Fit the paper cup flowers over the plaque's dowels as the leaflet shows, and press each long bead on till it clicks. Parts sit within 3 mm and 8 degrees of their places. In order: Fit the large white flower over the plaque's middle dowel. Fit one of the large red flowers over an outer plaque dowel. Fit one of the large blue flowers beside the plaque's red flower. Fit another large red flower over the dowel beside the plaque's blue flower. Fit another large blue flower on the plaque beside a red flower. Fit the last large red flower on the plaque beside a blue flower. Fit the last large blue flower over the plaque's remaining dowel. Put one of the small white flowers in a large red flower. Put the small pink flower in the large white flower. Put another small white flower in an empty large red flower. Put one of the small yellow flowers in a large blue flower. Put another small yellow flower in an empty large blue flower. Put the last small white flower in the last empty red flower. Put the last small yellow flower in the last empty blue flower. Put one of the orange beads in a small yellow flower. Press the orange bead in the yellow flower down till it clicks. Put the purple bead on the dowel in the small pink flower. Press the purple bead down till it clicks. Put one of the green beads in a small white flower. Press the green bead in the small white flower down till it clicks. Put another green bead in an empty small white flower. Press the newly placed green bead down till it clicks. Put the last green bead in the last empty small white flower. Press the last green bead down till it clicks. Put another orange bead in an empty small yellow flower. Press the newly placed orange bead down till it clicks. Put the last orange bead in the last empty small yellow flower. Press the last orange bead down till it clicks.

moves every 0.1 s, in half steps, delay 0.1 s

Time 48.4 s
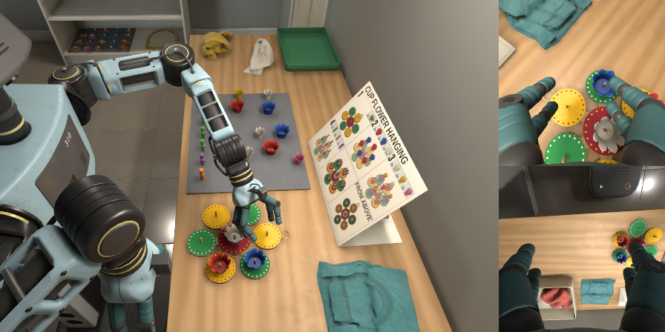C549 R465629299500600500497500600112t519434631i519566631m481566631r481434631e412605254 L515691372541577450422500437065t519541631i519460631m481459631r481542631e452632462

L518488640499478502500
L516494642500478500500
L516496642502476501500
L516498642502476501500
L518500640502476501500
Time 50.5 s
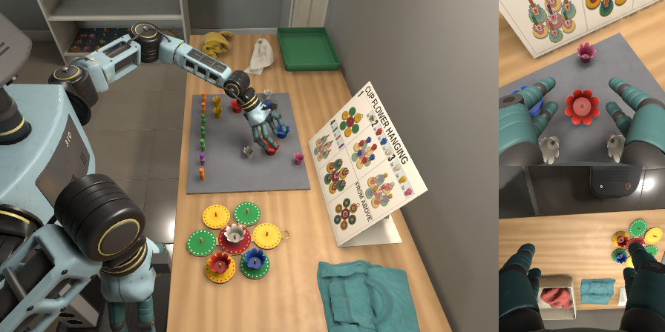C549 R465629299500600500497500600112t519434631i519566631m481566631r481434631e412606253 L527699455558577473459500409066t519541631i519460631m481459631r481542631e424636491

hold
hold
L498498496
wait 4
L500514500
L501530498501500498500t500494500i500506500m500506500r500494500
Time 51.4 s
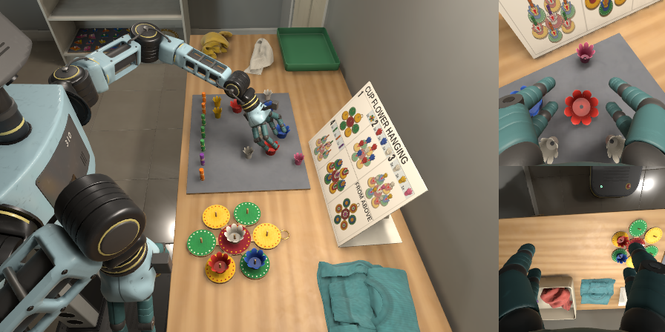C549 R465629299500600500497500600112t519434631i519566631m481566631r481434631e412606254 L527699455558577473459500409066t519541631i519460631m481459631r481542631e424636491

L501544498t500488500i500511500m500512500r500488500
L500550497t500496500i500503500m500503500r500496500
L498546499t500496499i500507499m500507499r500493499
L497538500t500496500i500505500m500505500r500495500e511506493
L497524500t500496500i500504500m500505500r500496500
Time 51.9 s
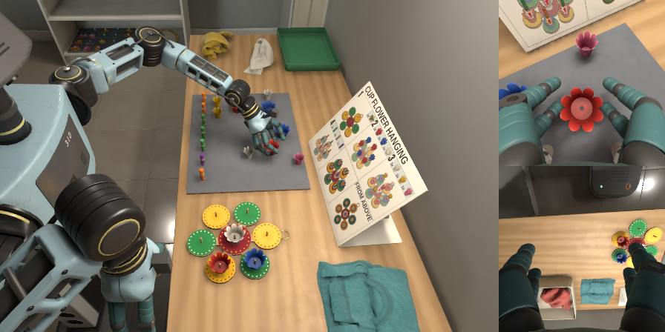C549 R465629299500600500497500600112t519434631i519566631m481566631r481434631e412606253 L528708454559576474459500409047t519532631i519469631m481469631r481532631e426639490

Lt500493499i500509499m500509499r500491499
Lt500498500i500503500m500503500r500497500
Li500500501m500501500r500500501
Lt500500501i500499500r500500501
Lr500499500
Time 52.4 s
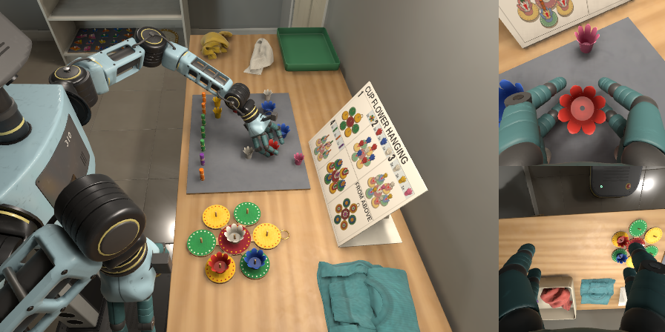C549 R465629299500600500497500600112t519434631i519566631m481566631r481434631e412606253 L527710454559576474459500409039t519528631i519473631m481473631r481529631e427639489

L498490499t500499500
L498480499
L498462499
L497452500
L497460500i500500501r500499500
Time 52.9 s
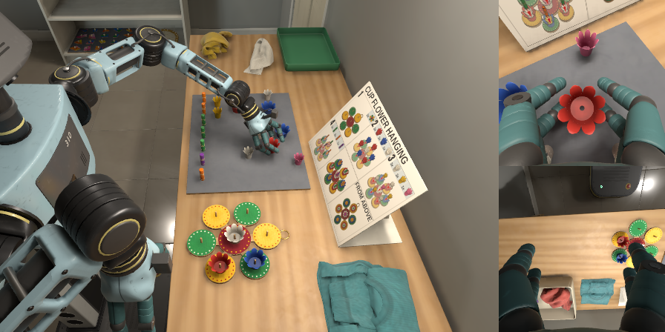C549 R465629299500600500497500600112t519434631i519566631m481566631r481434631e412606253 L528706454559576474459500409038t519527631i519473631m481473631r481528631e426638490

L498474499
Lm500501500
hold
Lr500498500
hold
L497494498
L497478490
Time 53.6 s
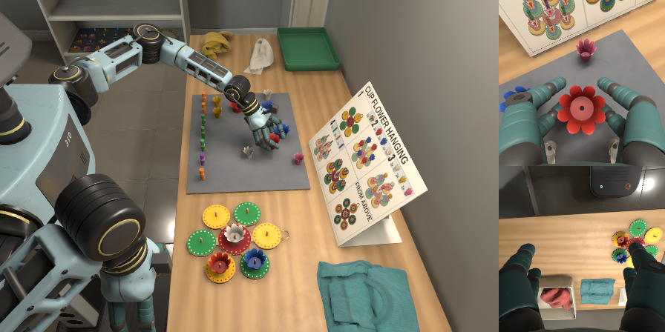C549 R465629299500600500497500600112t519434631i519566631m481566631r481434631e412606253 L528702454559576474459500409038t519527631i519473631m481472631r481527631e425637490

L497460478500498500500
L495446451500496500500r500499499
L493444424500494500500
L491450394500492500500m500502500
L490462373500492500500e543474470
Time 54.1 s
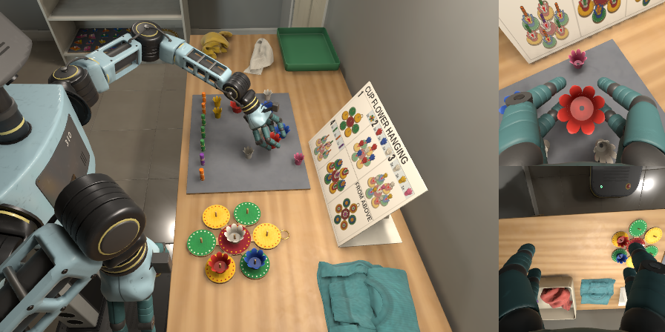C549 R465629299500600500497500600112t519434631i519566631m481566631r481434631e412606253 L527694446559576475461500408038t519527631i519473631m481472631r481527631e427633490

L488474359500492500500
L488482352500490500500
L487492351500490500500r500499500
L485498349500490500500
L485504349500490500500
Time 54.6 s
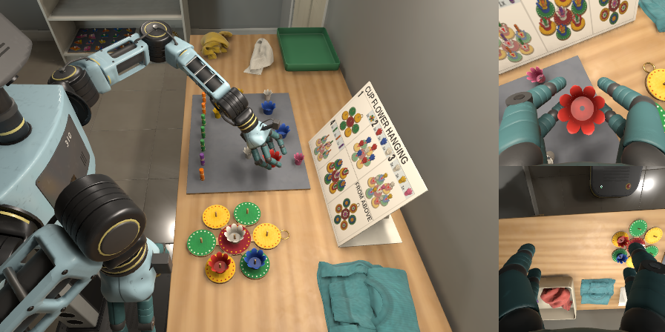C549 R465629299500600500497500600112t519434631i519566631m481566631r481434631e412606254 L526690421560577479466500406038t519527631i519473631m481473631r481527631e436630482

L485510349498490499500
L487516351498488499500e573508397
L487522353498490499500e567508388
L487528363498490499500e558514386
L486534378498492499500e545524396
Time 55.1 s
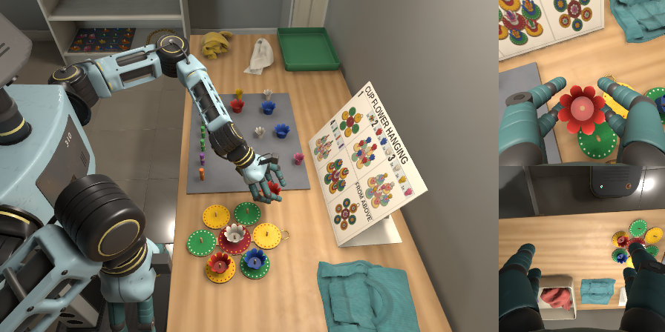C549 R465629299500600500497500600112t519434631i519566631m481566631r481434631e412606254 L524693392562577483474500404038t519527631i519473631m481473631r481527631e451631464

L488540405498494499500m500501499r500498501
L492542433
L494532462
L495518484500498500500
hold
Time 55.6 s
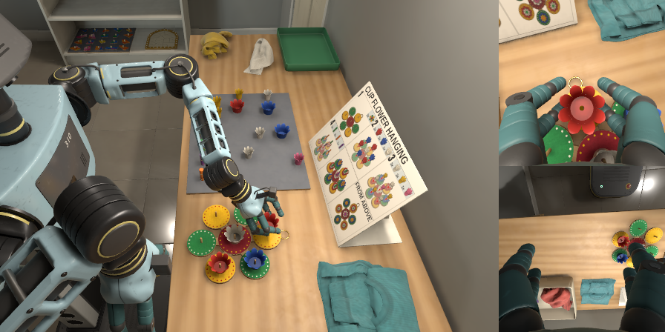C549 R465629299500600500497500600112t519434631i519566631m481566631r481434631e412606254 L522700372562577486478500403038t519527631i519473631m481473631r481527632e458636447

Lm500501500r500499499
L499500502
hold
hold
L500506503
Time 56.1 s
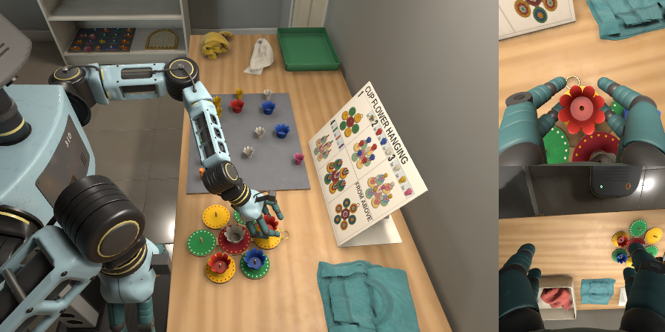C549 R465629299500600500497500600112t519434631i519566631m481566631r481434631e412606254 L522701372562577486478500402038t519527631i519473631m481473631r481527631e458637447

L502512504
L500516503
L500518503
L499524502m500501501
L499528502
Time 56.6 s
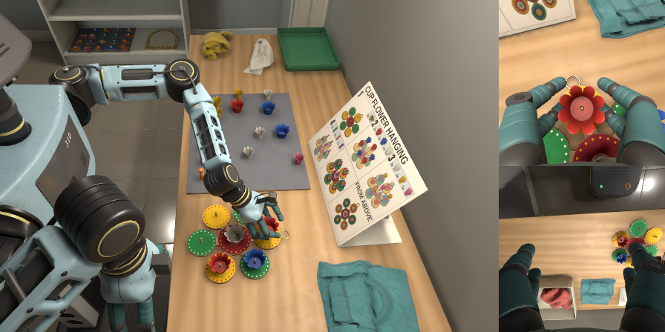C549 R465629299500600500497500600112t519434631i519566631m481566631r481434631e412606254 L522704372562577486478500402038t519527631i519473631m481473631r481527631e458639446

L497530500
L496526502
L496518502
hold
Lm500502499
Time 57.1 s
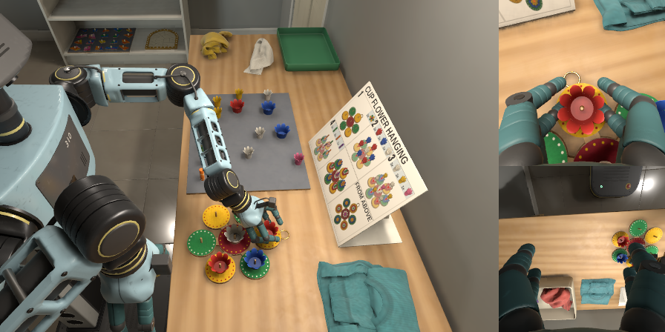C549 R465629299500600500497500600112t519434631i519566631m481566631r481434631e412606254 L522709372562577486478500402038t519527631i519473631m481473632r481527631e458641445

L499500502
hold
Lr500500499
hold
hold
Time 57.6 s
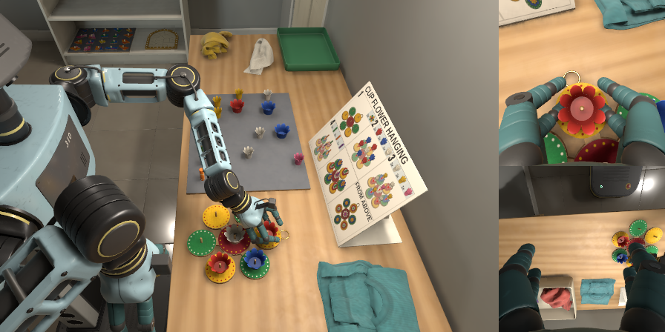C549 R465629299500600500497500600112t519434631i519566631m481566631r481434631e412606254 L522709372562577486478500402038t519527631i519473631m481473631r481527631e458641445

L498498503r500499500
Lm500500499
hold
L498498503
hold
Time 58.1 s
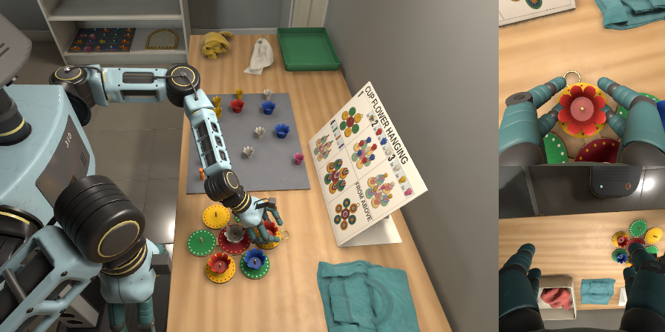C549 R465629299500600500497500600112t519434631i519566631m481566631r481434631e412606254 L522709372562577486478500402038t519527631i519473631m481473631r481527631e458641446

Lm500500501r500499501
hold
hold
hold
hold
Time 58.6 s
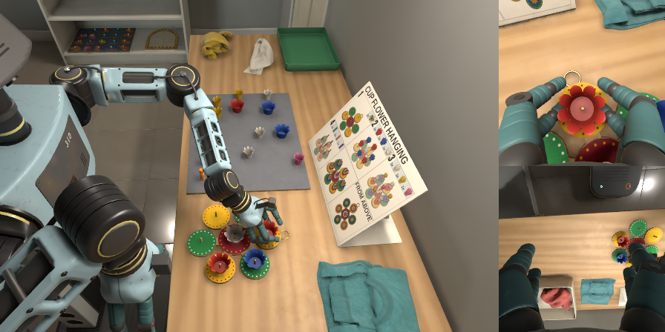C549 R465629299500600500497500600112t519434631i519566631m481566631r481434631e412606254 L522709372562577486478500402038t519527631i519473631m481473631r481527632e458641446

hold
hold
hold
Lt500512500i500489500m500489500r500511499
Lt500514500i500486500m500486500r500517499
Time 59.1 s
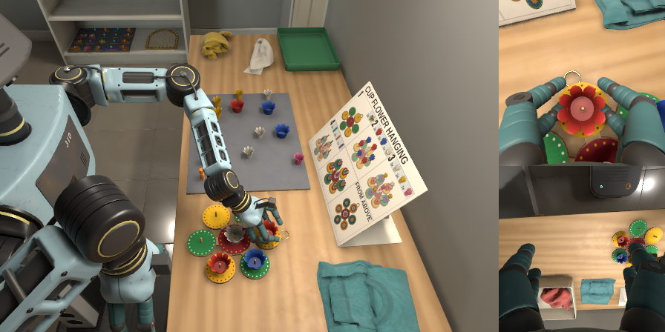C549 R465629299500600500497500600112t519434631i519566631m481566631r481434631e412606254 L522709372562577486478500402038t519527631i519473632m481472631r481527632e458641446

L499498502r500514500
Lr500507500
Lr500501500
hold
L498492503
L498484503
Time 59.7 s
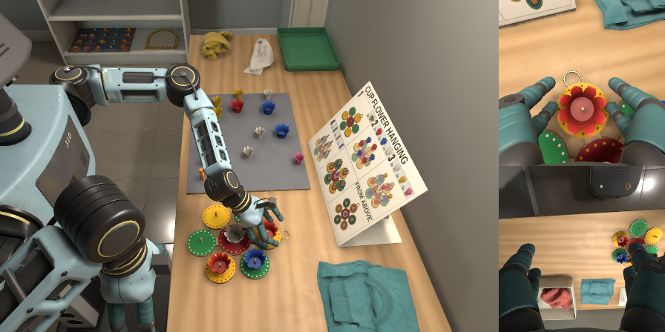C549 R465629299500600500497500600112t519434631i519566631m481566631r481434631e412606254 L522709372562577486478500402065t519541631i519459631m481459631r481541631e458641446

L498470503
L499454502
L500442513
L502434530500498500500
L507436559500494500500
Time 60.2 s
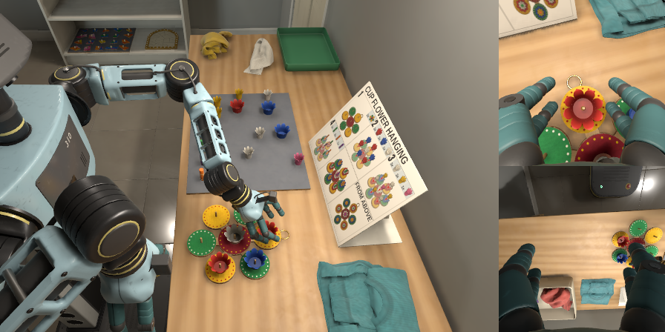C549 R465629299500600500497500600112t519434631i519566631m481566631r481434631e412606254 L522702373562577486478500402065t519541631i519459631m481459631r481541631e457638447

L510444591500490500500
L514456615498488499500e469472579
L516468629500486500500e462478585
L519476636500486500500e460480578
L517484638500484500500
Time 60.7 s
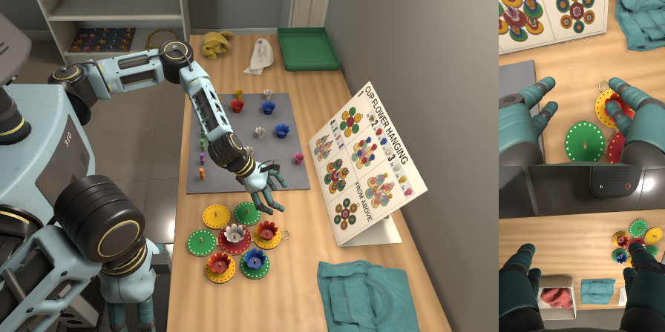C549 R465629299500600500497500600112t519434631i519566631m481566631r481434631e412606253 L526692395564577491486500401065t519541631i519459631m481459631r481541631e451631464

L518488640500484500500
L518490640500484500500
L518494640500484500500
L518496640500486500500
L518500640500486500500
